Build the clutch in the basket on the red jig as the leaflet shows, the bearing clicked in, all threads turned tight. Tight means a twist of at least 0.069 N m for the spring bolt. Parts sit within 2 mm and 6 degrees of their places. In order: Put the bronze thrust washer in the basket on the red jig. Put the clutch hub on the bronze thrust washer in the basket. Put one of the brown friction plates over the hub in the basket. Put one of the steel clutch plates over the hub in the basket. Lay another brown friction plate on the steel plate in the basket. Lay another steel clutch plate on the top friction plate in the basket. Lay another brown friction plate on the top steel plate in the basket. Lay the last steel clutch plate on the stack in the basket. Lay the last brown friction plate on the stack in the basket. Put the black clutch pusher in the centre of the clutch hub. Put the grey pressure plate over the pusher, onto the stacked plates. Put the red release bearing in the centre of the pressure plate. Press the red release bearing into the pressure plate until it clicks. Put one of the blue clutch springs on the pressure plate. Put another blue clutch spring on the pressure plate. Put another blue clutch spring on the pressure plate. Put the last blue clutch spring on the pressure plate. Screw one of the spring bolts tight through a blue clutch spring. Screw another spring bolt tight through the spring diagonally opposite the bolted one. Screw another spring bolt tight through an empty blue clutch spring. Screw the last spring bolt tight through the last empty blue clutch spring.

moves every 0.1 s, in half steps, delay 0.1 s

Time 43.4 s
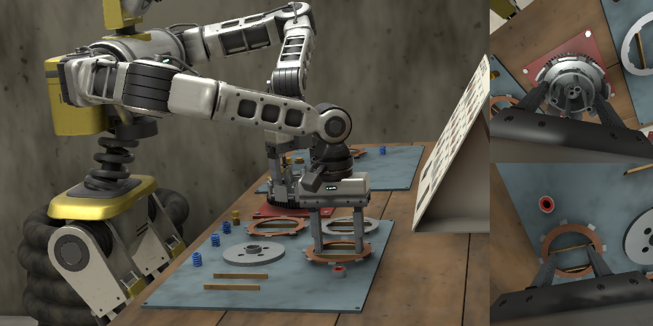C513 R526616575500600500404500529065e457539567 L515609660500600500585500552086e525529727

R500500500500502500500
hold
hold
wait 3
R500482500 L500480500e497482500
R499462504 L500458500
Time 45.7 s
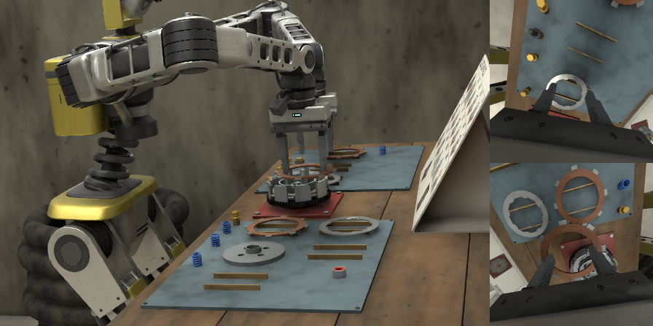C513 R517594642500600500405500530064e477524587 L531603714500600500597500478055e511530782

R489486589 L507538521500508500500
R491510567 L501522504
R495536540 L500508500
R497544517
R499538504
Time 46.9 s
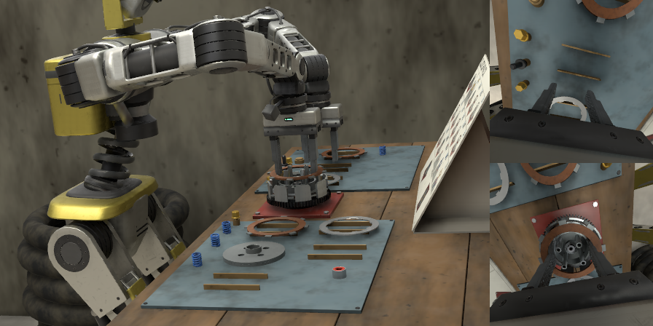C513 R515601661500600500405500530064e485527598 L533610719500600500596500471055e510532783

R499508499
R500508500
R500508500
R500506500
R500506500
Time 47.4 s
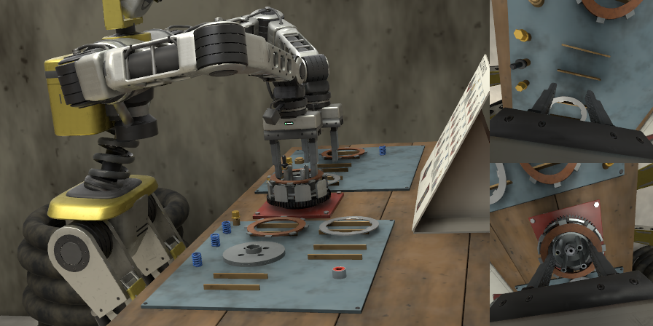C513 R515603660500600500404500529064e485529598 L533610719500600500596500471055e510532783

R500508500
hold
hold
R500498500500500500493
hold
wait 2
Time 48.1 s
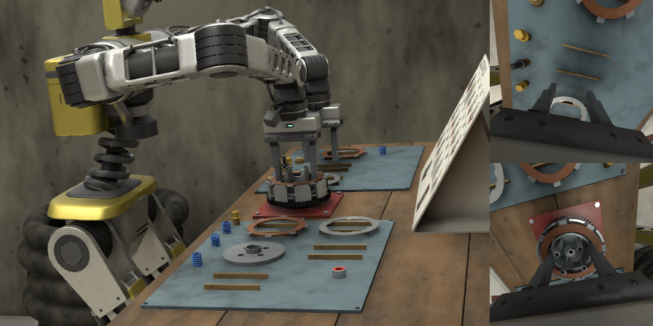C513 R515604660500600500404500529064e485529598 L533610719500600500596500471055e510532783

hold
hold
hold
hold
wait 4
R500480500
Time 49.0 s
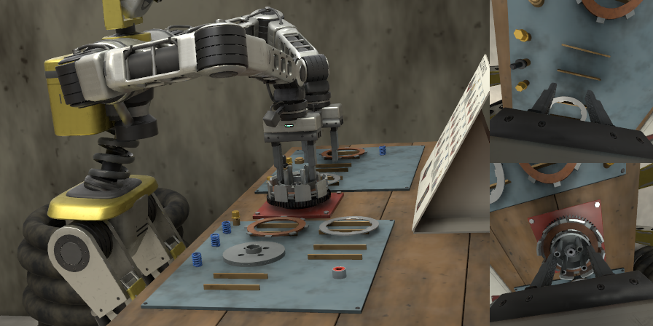C513 R515604660500600500404500529057e485529598 L533610719500600500596500471055e510532783

R500456500 L499498496
R498440493e489462492 L493496479
R494440480 L487494456
R484470448 L479490430e537486441
R473504418 L475488414e541484431
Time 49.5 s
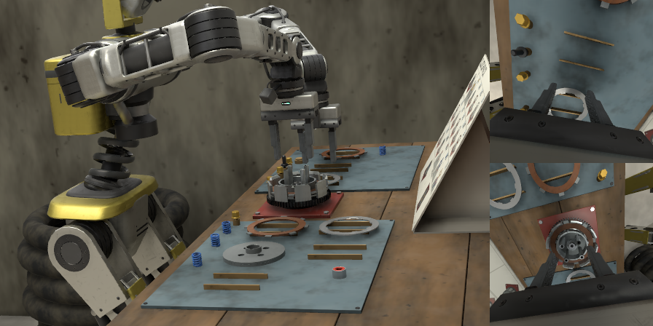C513 R513592655500600500404500529057e480522592 L530608710500600500596500471055e515531776

R467522402 L479500430e532494444
R466526400 L488514461
R467526402 L496514485
R469526400
R469526400 L500500500
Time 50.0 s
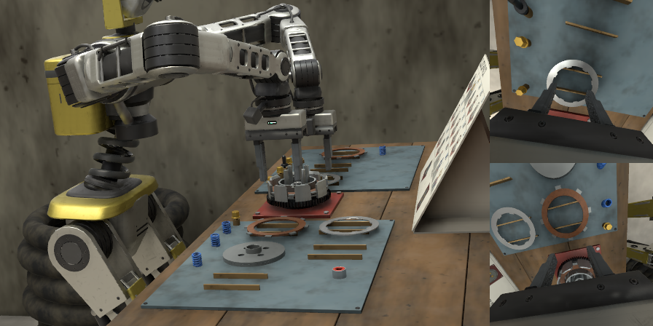C513 R504598627500600500404500529057e462526571 L527610699500600500596500471055e520531766

R467526402
R467528402e416512455
R470528410
R481532439
R490536470
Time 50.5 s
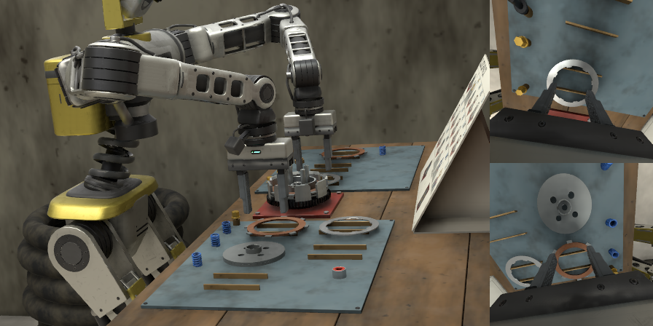C513 R496607603500600501404500529057e442531560 L527610699500600500596500471055e520531767

R497522489 L500500500
R500506497
hold
hold
L503516500
L504530499
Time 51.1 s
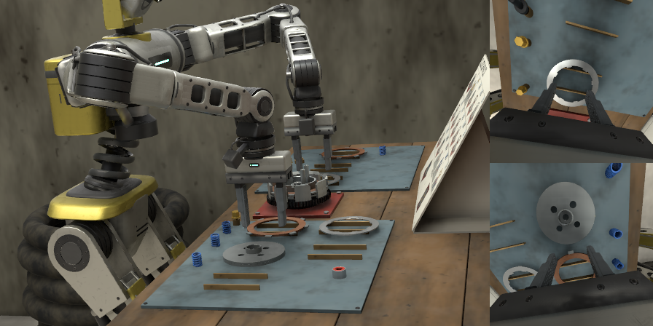C513 R495609602500600500404500529057e441532560 L527610699500600500596500471055e520531766

L504530499
L501522499
L500512500
L500504500500500500515
L500500500500502500500
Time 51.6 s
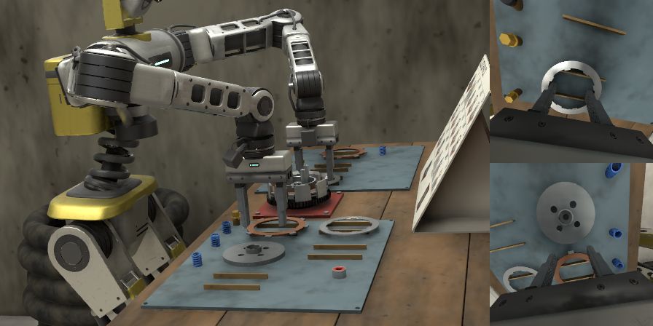C513 R495609602500600500404500529057e441532560 L527616699500600500596500471055e521534765

L500500500
hold
hold
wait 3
L500480500
L500460500
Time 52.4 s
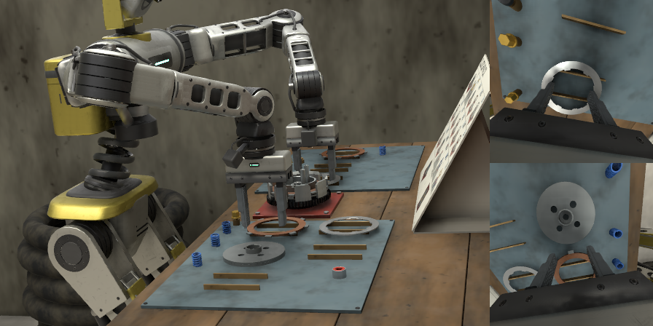C513 R496609602500600500404500529057e441532560 L527614699500600500595500470064e521533766

L500444500
L499436496e493466507
L493438479e500464489
L487448456
L479464432
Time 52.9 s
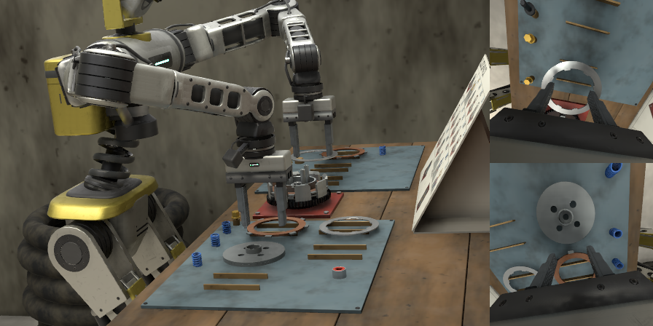C513 R495609602500600500404500529057e441532560 L526599694500600500595500470064e520525763

L472474414
L470478407
L470480407
L470482407e506486408
L472488414e500488414
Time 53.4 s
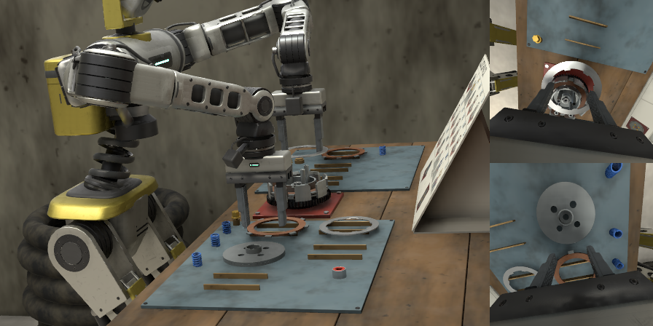C513 R495609602500600500404500529057e441532560 L518592669500600500595500470064e525522739

L481512439499498499500
L490538468
L497546489
L500540497
L500522500
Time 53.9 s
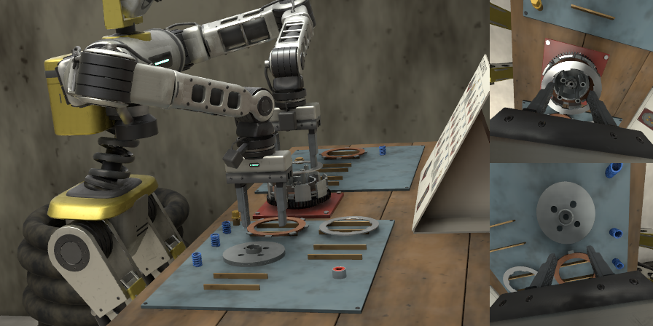C513 R495609602500600500404500529057e441532560 L515600660500600500596500471064e525526729

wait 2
L500500500
hold
L500502500
L497504500
L497506500
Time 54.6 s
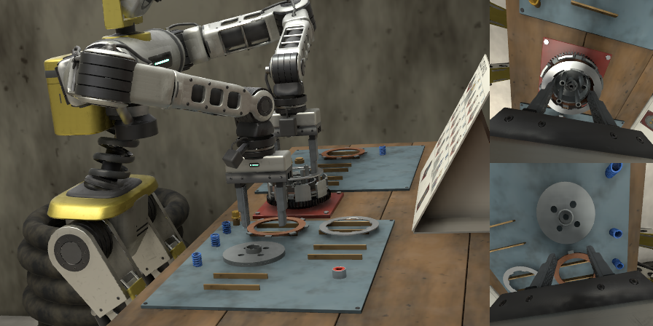C513 R495609602500600500404500529057e441532560 L515602660500600500596500471064e525526728

L500508500
L500508500
L500508500
L500508500
L500506500
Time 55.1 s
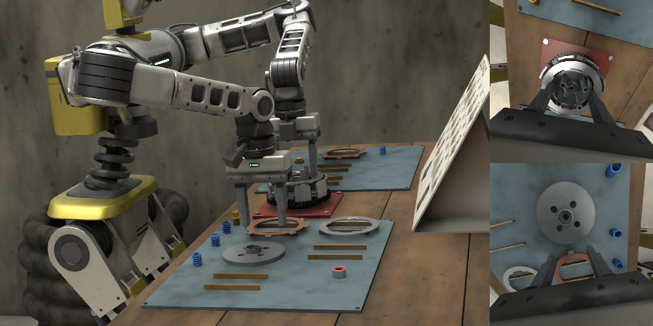C513 R495609602500600500404500529057e441532560 L515604660500600500596500471064e525528728

L500504500
hold
hold
L500498500500500500493
hold
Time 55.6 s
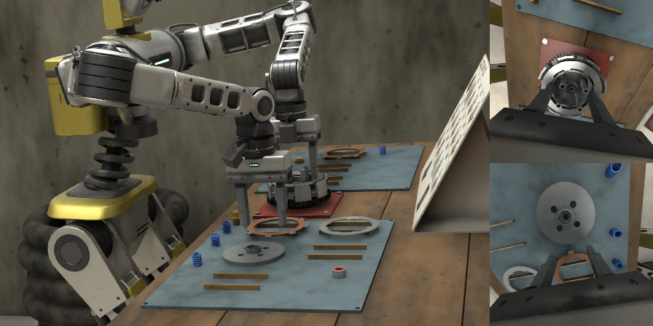C513 R495609602500600500404500529057e441532560 L515605660500600500596500471057e525528728

hold
hold
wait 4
L500480500
R500500503 L501458501
R506496517 L503446508
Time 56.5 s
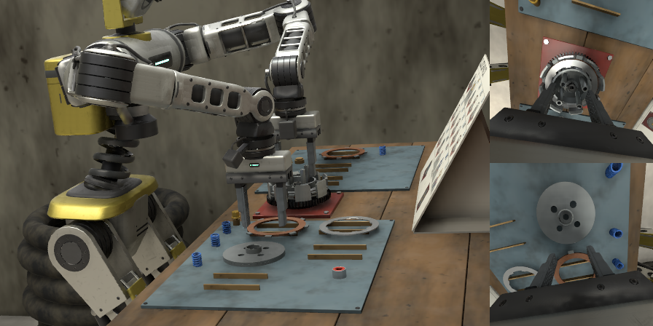C513 R495609602500600500404500529057e441532560 L515600660501600500596499471057e525525729

R512494537 L505444521
R518490559 L518468551
R521490570 L528496580
R516502555 L534512594e493500593
R509512531 L534514597
